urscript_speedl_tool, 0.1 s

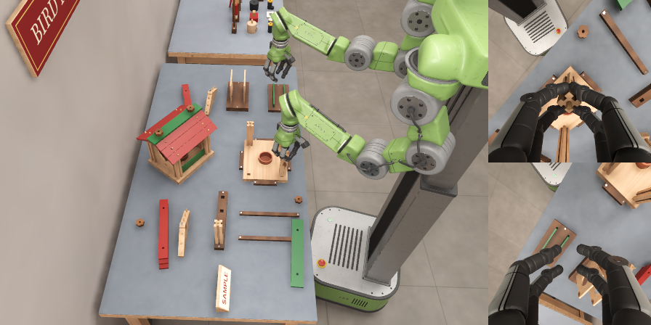R 150 1053 1308, 0 100 0, -81 0 -59, 22, tips 18 -19 147, 18 19 146, -18 19 146, -18 -19 147. L 164 1112 925, 0 100 0, -75 0 -67, 0, tips 19 5 146, 18 -7 146, -18 -8 146, -18 7 146. Base. Camera 1254, 1 78 62, 100 -1 0

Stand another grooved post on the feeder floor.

speedl(in_tool([0.000, 0.000, 0.000, 0.00, 0.00, 0.00]), a=5) # right
rq_move(211) # right
set_thumb([0.000, 0.000, 0.000]) # right
set_index([0.000, 0.000, 0.000]) # right
set_middle([0.000, 0.000, 0.000]) # right
set_ring([0.000, 0.000, 0.000]) # right
speedl(in_tool([-0.002, 0.003, 0.022, 0.00, 0.00, 0.00]), a=5) # left
rq_move(255) # left
set_thumb([0.000, 0.000, 0.000]) # left
set_index([0.000, 0.000, 0.000]) # left
set_middle([0.000, 0.000, 0.000]) # left
set_ring([0.000, 0.000, 0.000]) # left
set_base([0.000, 0.000, 0.00])
